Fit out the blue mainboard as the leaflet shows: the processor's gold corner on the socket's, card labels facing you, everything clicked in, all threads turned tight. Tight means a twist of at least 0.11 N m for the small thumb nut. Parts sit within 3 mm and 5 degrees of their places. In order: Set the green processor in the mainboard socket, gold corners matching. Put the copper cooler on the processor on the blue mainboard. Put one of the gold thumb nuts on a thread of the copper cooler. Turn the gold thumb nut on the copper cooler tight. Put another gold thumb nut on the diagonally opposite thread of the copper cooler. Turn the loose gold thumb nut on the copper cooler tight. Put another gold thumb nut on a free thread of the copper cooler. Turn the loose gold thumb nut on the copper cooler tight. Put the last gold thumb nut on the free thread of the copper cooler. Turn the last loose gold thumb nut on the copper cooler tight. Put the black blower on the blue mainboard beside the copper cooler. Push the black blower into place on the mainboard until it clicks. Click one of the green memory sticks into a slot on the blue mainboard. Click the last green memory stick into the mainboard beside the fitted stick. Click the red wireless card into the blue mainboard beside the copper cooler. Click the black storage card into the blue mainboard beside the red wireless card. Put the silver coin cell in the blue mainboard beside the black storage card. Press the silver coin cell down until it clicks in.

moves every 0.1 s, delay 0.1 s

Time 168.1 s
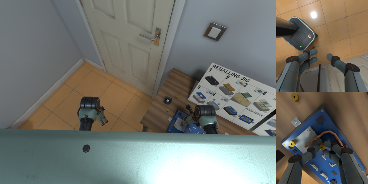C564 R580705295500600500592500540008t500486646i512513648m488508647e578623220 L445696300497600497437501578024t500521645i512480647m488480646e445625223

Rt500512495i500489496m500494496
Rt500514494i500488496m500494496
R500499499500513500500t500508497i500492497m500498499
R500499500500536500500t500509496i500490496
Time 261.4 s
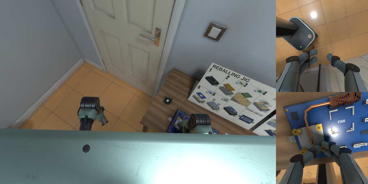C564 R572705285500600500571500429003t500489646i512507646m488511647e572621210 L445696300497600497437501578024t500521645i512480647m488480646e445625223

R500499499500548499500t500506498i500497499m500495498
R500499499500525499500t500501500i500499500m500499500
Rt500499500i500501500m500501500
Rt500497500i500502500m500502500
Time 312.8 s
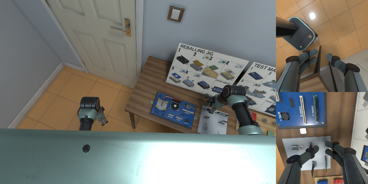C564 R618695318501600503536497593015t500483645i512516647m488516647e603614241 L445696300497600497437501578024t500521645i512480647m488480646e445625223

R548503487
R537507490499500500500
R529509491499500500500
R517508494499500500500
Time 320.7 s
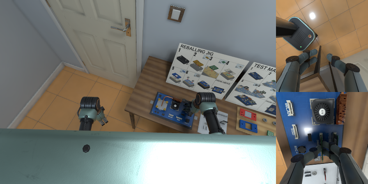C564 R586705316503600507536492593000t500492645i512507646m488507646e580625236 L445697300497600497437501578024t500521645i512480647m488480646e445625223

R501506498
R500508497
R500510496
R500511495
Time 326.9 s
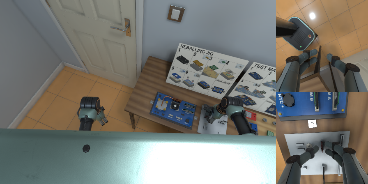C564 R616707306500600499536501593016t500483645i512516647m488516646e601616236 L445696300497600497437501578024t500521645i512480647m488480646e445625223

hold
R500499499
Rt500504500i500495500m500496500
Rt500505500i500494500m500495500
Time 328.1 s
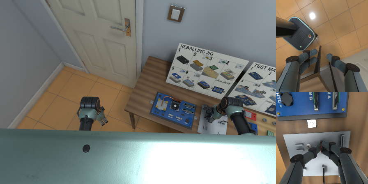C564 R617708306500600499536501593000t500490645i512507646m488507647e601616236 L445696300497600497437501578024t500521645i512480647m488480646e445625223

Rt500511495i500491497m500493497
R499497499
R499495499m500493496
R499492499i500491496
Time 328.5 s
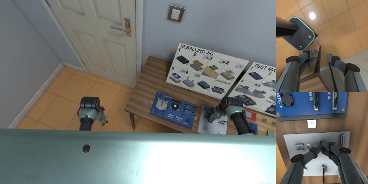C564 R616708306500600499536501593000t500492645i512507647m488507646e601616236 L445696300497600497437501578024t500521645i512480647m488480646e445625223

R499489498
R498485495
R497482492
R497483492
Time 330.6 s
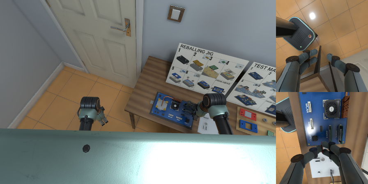C564 R584691307502600503537496593000t500492645i512507646m488507646e584623226 L445696300497600497437501578024t500521645i512480647m488480646e445625223

R452506505
R461511503501500499500
R471514502
R478515501501500500500
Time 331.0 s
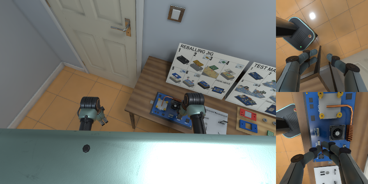C564 R564694309502600505537494593000t500492645i512507646m488507646e561626227 L445696300497600497437501578024t500521645i512480647m488480646e445625223

R486512501
R492507500501500500500
R497503499
hold
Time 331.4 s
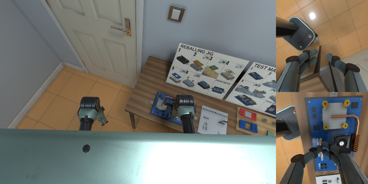C564 R556699310502600506537493593000t500492645i512507646m488507646e553626228 L445696300497600497437501578024t500521645i512480647m488480646e445625223

R500500499
hold
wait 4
R501499499
hold
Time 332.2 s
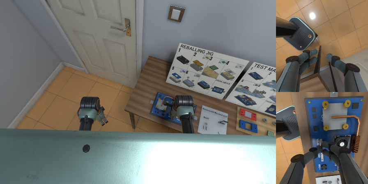C564 R556700310502600507537493593000t500492645i512507646m488507646e553626228 L445696300497600497437501578024t500521645i512480647m488480646e445625223

hold
Ri500491496m500493498
hold
R500500499
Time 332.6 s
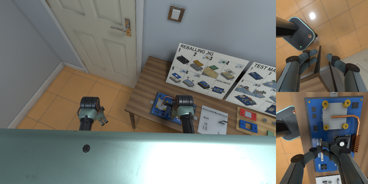C564 R556700310502600507537493593000t500492645i512507646m488508646e553626228 L445696300497600497437501578024t500521645i512480647m488480646e445625223

R500503499
R500506499501501500500
R500506499
R501505499
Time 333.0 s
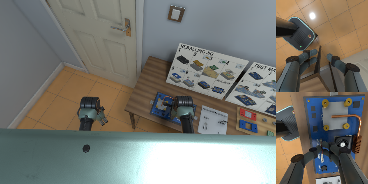C564 R556702310502600507538492592000t500492645i512507646m488508647e553626228 L445696300497600497437501578024t500521645i512480647m488480646e445625223

R501504499
R501503498
R500503499
R498503499
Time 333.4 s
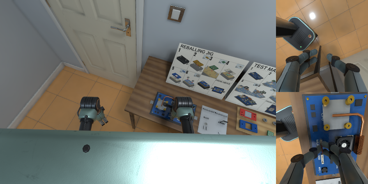C564 R557704310502600507538492592000t500492645i512506646m488508647e554626228 L445696300497600497437501578024t500521645i512480647m488480646e445625223

R499503499i500490495m500492496
R500504498t500512495i500489495m500491496
R500504497t500513493i500488494m500490495
R499504497t500514493
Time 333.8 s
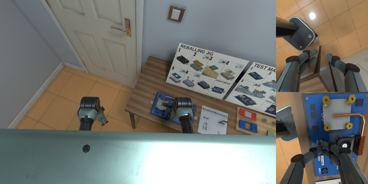C564 R556704310503600508538492592000t500492645i512506646m488507646e553626229 L445697300497600497437501578024t500521645i512480647m488480646e445625224

R500504498
R500505499i500487494
hold
R500506498
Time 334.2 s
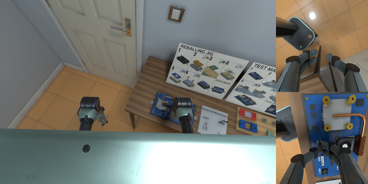C564 R556705310503600508538492592000t500492644i512506646m488507646e554626229 L445697300497600497437501578024t500521645i512480647m488480646e445625224

R500508497
R500509496
R500510496
R500510496
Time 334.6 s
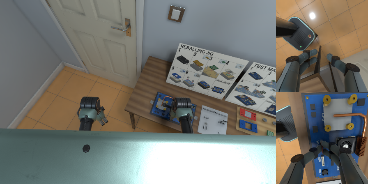C564 R556706310503600508538491592000t500493644i512507646m488507646e554626229 L445697300498600497437501578024t500521645i512480647m488480646e445625224

hold
R500506497
R500503498i500488495m500489496
R500500499
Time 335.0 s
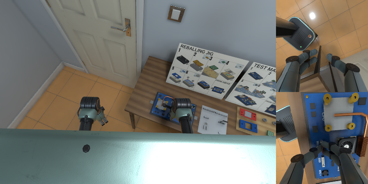C564 R556706310503600508538491592000t500493644i512507646m488508646e554626229 L445697300497600497437501578024t500521645i512480647m488480646e445625224

R501498500
R501496500
hold
R500496499500500500500
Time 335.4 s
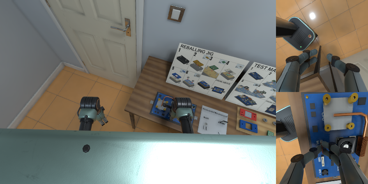C564 R556706309502600507538493592000t500492645i512507646m488507646e553626228 L445696300497600497437501578024t500521645i512480647m488480646e445625223

hold
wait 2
R500498499
R500499499t500511495i500491496m500492496
Rt500504499i500497499m500497499
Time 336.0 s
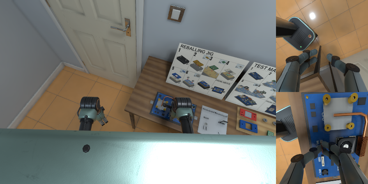C564 R556706309502600507538493592000t500492645i512507646m488507646e553626228 L445696300497600497437501578024t500521645i512480647m488480646e445625223

R500499498t500499500i500501500m500501500
Rt500498500i500502500m500502500
Rt500497500i500503500m500503500
Rt500496500i500504500m500504500
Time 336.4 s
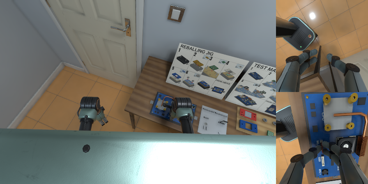C564 R556705309502600507538492592001t500490645i512509647m488509647e554626228 L445696300497600497437501578024t500521645i512480647m488480646e445625223

Rt500494500i500507500m500506500
hold
hold
hold
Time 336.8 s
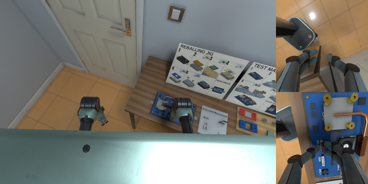C564 R556706309502600507538493592013t500485645i512514647m488514647e554626228 L445696300497600497437501578024t500521645i512480647m488480646e445625223

Rt500499500
R500499500
R500496500
R500488499
R500480498
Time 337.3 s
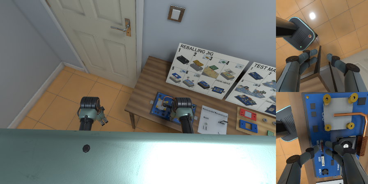C564 R556705309502600507538493592016t500483645i512516647m488516647e554626228 L445696300497600497437501578024t500521645i512480647m488480646e445625223

R500477499
R500479499
R500488499
hold
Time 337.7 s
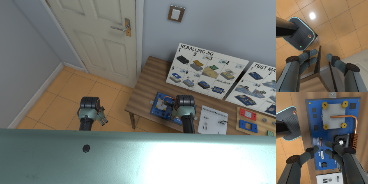C564 R556697309502600507538492592016t500483645i512516647m488516647e553626227 L445696300497600497437501578024t500521645i512480647m488480646e445625223

R500499500
hold
hold
hold
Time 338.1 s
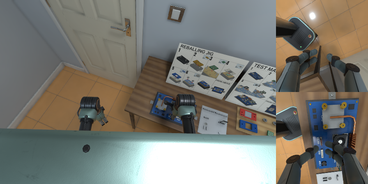C564 R556696309502600507538493592016t500483645i512516647m488516647e552626226 L445696300497600497437501578024t500521645i512480647m488480646e445625223

R503496499
R508492498
R520490496499500500500
R533491494
R547494492499500501500
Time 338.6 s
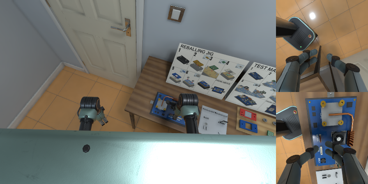C564 R561693309503600507538493592016t500483645i512516647m488516647e557626226 L445697300498600497437501578024t500521645i512480647m488480646e445625223

R557497490
R562498490499499501500
R561499490498499501500
R562499490
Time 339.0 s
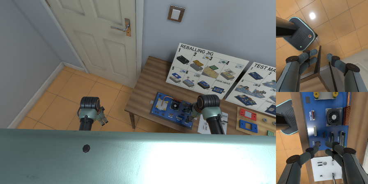C564 R583692305501600505537495593016t500483645i512516647m488516647e584622224 L445696300497600497437501578024t500521645i512480647m488480646e445625223

R561499491499500500500
R561499491499500500500
R562499490498500500500
R560500490
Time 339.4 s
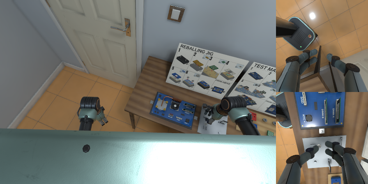C564 R610692302501600503537497593016t500483645i512516647m488516647e609610224 L445696300497600497437501578024t500521645i512480647m488480646e445625223

R557501491499499501500
R548503492
R534505494
R519506495
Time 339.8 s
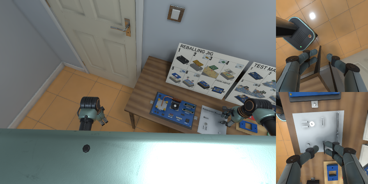C564 R634693298499600501537500593016t500483645i512516647m488516647e620600228 L444696300497600497437501578024t500521645i512480647m488480646e444625223

R508506497499500499500
R501503499
hold
hold
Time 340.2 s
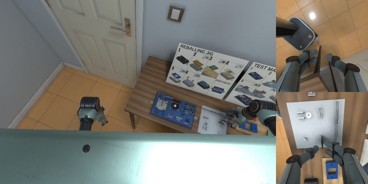C564 R640695297500600500537500593016t500483645i512516647m488516647e619600230 L445696300497600497437501578024t500521645i512480647m488480646e444625223

hold
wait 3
R498498499
hold
hold
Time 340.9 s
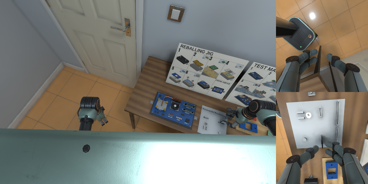C564 R640695297500600500537500593016t500483645i512516647m488516647e619600229 L445696300497600497437501578024t500521645i512480647m488480646e445625223

hold
R499503500
R499509500501500500500
R499513500
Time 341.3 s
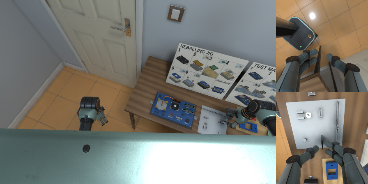C564 R639697297500600500537500593016t500483645i512516647m488516647e619601230 L445696300497600497437501578024t500521645i512480647m488480646e445625223

R498515500
R498511500
R499506499
hold
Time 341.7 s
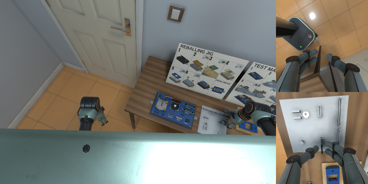C564 R639702298500600500537500593016t500483645i512516647m488516647e615605232 L445696300497600497437501578024t500521645i512480647m488480646e445625223

R499500499
hold
Rt500504500i500495500m500495500
hold
Rt500504500i500495500m500494500
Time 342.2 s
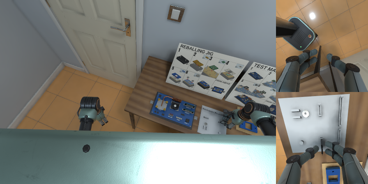C564 R639703297500600500536500593014t500484645i512515647m488515647e615605232 L445696300497600497437501578024t500521645i512480647m488480646e445625223

Rt500504500i500494500m500494500
Rt500504500i500494500m500494500
Rt500504501i500494500m500494500
Rt500501500i500499499m500498499
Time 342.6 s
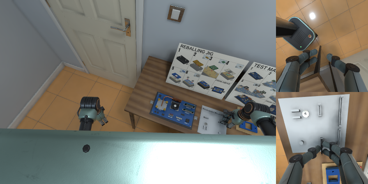C564 R639703298500600500537500593002t500489645i512509647m488508647e615605232 L445696300497600497437501578024t500521645i512480647m488480646e445625223

Rt500506497i500496497m500495497
Rt500512493i500491495m500491495
Rt500515492i500488495m500488494
R499497499
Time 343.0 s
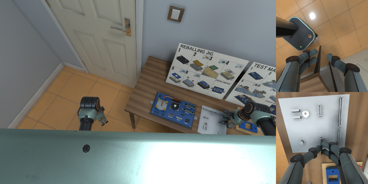C564 R639703297500600500536500593000t500490645i512507646m488507647e615605232 L445696300497600497437501578024t500521645i512480647m488480646e445625223

R499495499m500488494
R499493499
R499492499
R499488497
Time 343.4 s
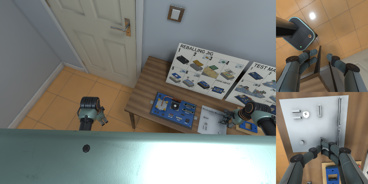C564 R639701298500600501536500593000t500491645i512506646m488506646e616605232 L445696300497600497437501578024t500521645i512480647m488480646e445625223

R497482494
R496481492
R496484492
R497489494
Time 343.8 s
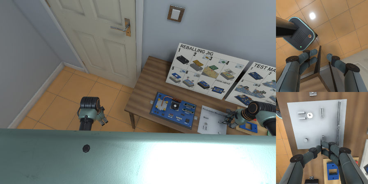C564 R639695296500600500536500593000t500491645i512506646m488506646e620599227 L445696300497600497437501578024t500521645i512480647m488480646e444625223

hold
R499498499
hold
hold
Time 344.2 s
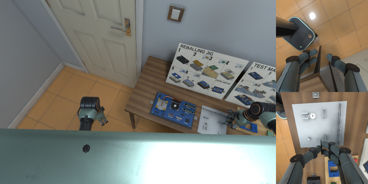C564 R638693294500600501536500593000t500491645i512506646m488506646e622596226 L445696300497600497437501578024t500521645i512480647m488480646e445625223

hold
R495494499
R489490500
R478487502
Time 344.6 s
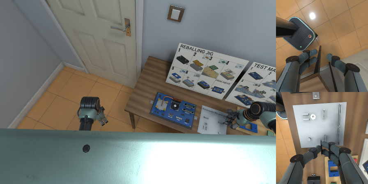C564 R637691294500600501537500593000t500491645i512506646m488506646e623596226 L445696300497600497437501578024t500521645i512480647m488480646e444625223

R467486504501500500500
R457488506
R449492507501500499500
R445495508502500499500
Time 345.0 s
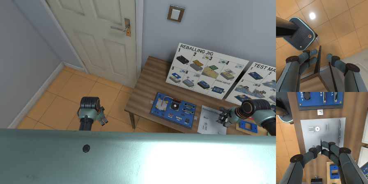C564 R622687297500600501536499593000t500491645i512506646m488506646e622596223 L444696300497600497437501578024t500521645i512480647m488480646e444625223

R444497508
R443499508501500500500
R443499508501500500500
R445500507501500500500
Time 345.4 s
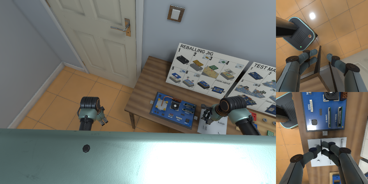C564 R598686300501600504536496593000t500491645i512506646m488506646e607610221 L445696300497600497437501578024t500521645i512480647m488480646e445625223

R448502507501500499500
R454506506501500499500
R461510506
R470515503501500500500
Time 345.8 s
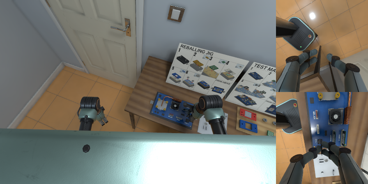C564 R578688303502600505536494593000t500491645i512506646m488506646e582622221 L445696300497600497437501578024t500521645i512480647m488480646e445625223

R478516502
R487512501501500500500
R493506501
R497503500
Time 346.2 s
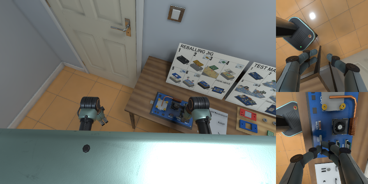C564 R570694305502600506537494593000t500491645i512506646m488506646e568625222 L445696300497600497437501578024t500521645i512480647m488480646e445625223

hold
hold
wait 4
R501500499
hold
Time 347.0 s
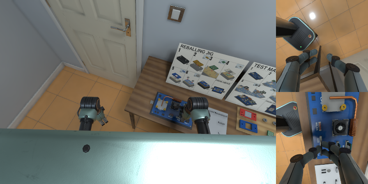C564 R569695305502600506537493593000t500491645i512506646m488506646e567625222 L445696300497600497437501578024t500521645i512480647m488480646e445625223

hold
hold
R500502499501500499500
R500505499
R499506499
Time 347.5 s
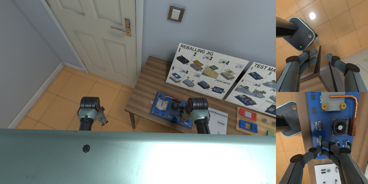C564 R569696305503600507536493593000t500491645i512506646m488506646e567625222 L445696300497600497437501578024t500521645i512480647m488480646e445625223

R500505500
R501504499t500514493m500489496
R501503499
R500503499
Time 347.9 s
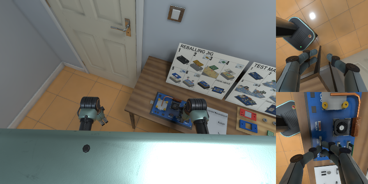C564 R569698305503600507536493593000t500491645i512506646m488506647e567625222 L445696300497600497437501578024t500521645i512480647m488480646e445625223

R498503499
R499504498
R500504498
R501505497
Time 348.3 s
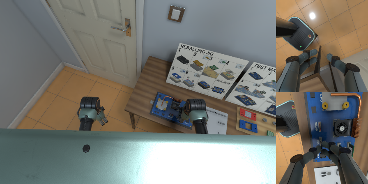C564 R569699305503600507536492593000t500491644i512507646m488506647e566625223 L445697300497600497437501578024t500521645i512480647m488480646e445625223

R501506496
R502506497
R502506498
R503507498
